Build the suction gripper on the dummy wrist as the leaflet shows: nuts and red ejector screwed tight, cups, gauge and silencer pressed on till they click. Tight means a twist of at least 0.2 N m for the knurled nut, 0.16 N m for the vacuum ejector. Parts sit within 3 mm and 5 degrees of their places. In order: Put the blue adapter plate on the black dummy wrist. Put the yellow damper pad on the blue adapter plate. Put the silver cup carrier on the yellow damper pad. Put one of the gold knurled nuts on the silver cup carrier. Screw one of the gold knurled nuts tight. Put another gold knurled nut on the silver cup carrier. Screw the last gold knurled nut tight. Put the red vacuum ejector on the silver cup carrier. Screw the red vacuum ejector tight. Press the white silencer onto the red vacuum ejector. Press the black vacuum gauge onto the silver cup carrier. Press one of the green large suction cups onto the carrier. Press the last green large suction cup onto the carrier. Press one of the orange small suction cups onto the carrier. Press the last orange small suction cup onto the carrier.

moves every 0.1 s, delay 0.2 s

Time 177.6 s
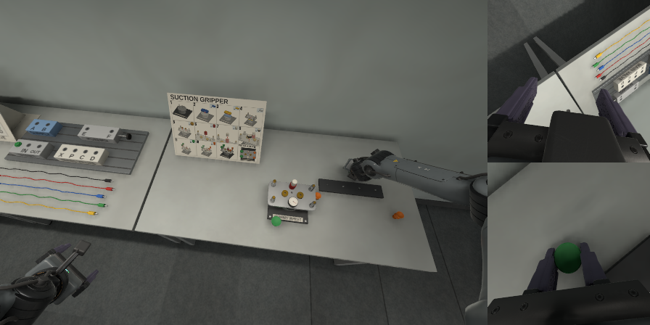C561 R624702352534583544579501438036e623588275 L383654259468588535437453562094e359571180

R464464480499495500500
R457466481499493500500
R453470484500491500500
R449474486500490500500
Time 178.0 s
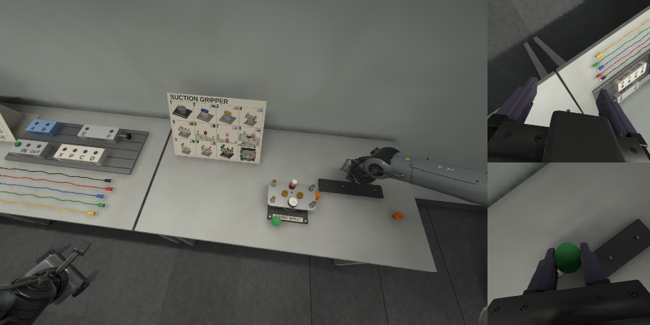C561 R609686344531583546583500444036e629579270 L383654259468588535437453562094e359571180

R447477487500489500500e493493509
R444480489500488500500
R444482490499488500500
R444485490499487500500
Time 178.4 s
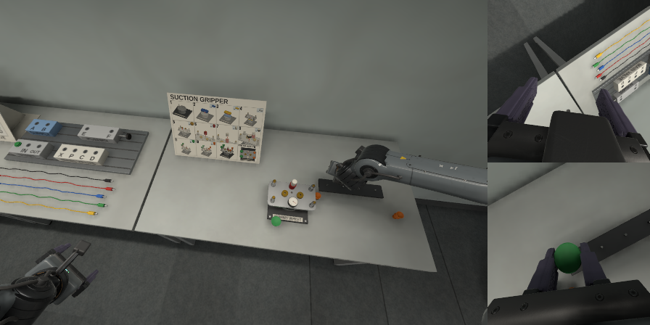C561 R586676339523583552591500459036e627577273 L383654259468588535437453562094e359571180

R442486492500487500500
R442487492500487500500e472498524
R442488491500487500500e469496525
R441490491500487500500e466498525
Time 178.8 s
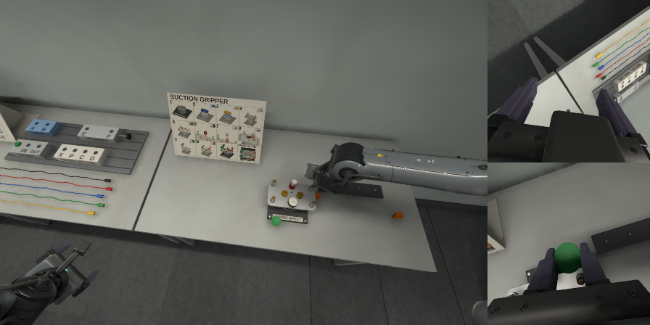C561 R560670335512583555598500478036e618576282 L383654259468588535437453562094e359571181

R442493491499487500500e464502522
R447499492499488500500e466504519
R455506493500489500500e471505515
R473511495
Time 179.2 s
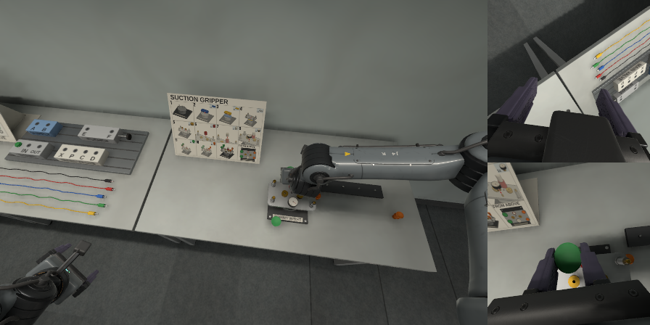C561 R538666332503583556600500495036e606576290 L383655259468588535437453562094e359571181

R491514498500498500500
R499511499
R501505500
hold
